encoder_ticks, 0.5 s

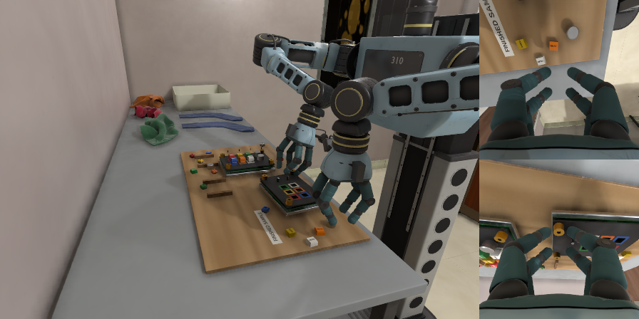R joints 100 27 -113 133 -119 75 -166, 359 -42 61, 36 5 -93, -14 99 0, 22, tips 18 -19 131, 19 19 131, -19 19 131, -19 -19 131. L joints 116 64 -123 127 -87 76 -130, 382 236 92, 0 0 -100, -99 15 0, 23, tips 19 19 131, 19 -20 131, -19 -19 131, -19 19 131. Torso joints 650. Base. Camera 693 629 403, -25 -89 -39, -96 27 0
3183,2353,761,3561,697,2898,160,22,18,-19,131,19,19,131,-19,19,131,-19,-19,131,3370,2781,644,3491,1059,2911,572,23,19,19,131,19,-20,131,-19,-19,131,-19,19,131,650,0,0,2048

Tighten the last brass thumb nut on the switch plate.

3183,2352,761,3560,698,2898,162,10,19,-15,131,19,14,132,-19,9,131,-19,-10,131,3370,2781,644,3491,1059,2911,572,23,19,19,131,19,-19,131,-19,-19,131,-19,19,131,650,0,0,2048
